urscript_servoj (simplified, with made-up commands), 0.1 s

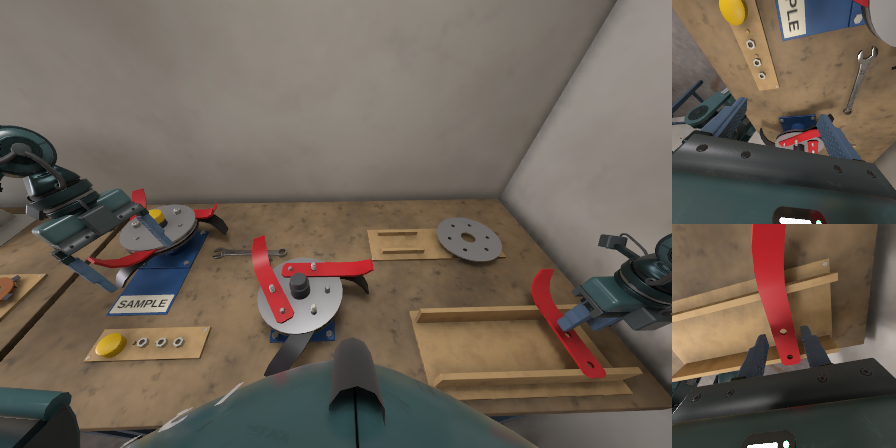R joints 89 94 -101 118 -96 79 -160, 327 -434 101, 1 1 -100, 8 -100 0, 46. L joints 109 86 -107 108 -69 90 -87, 353 379 188, -11 -31 -94, 95 -33 0, 98. Torso joints 445. Base. Camera 112 5 528, 73 4 -69, 6 -100 0
right: servoj([1.5467, 1.6385, -1.7565, 2.0589, -1.6679, 1.3735, -2.7946])
right: rq_move(149)
left: servoj([1.9020, 1.5038, -1.8724, 1.8898, -1.2073, 1.5731, -1.5160])
left: rq_move(28)
set_torso([0.445])
set_base([0.000, 0.000, 0.0000])

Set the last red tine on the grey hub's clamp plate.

right: servoj([1.5173, 1.6244, -1.7769, 2.0536, -1.6941, 1.3306, -2.7839])
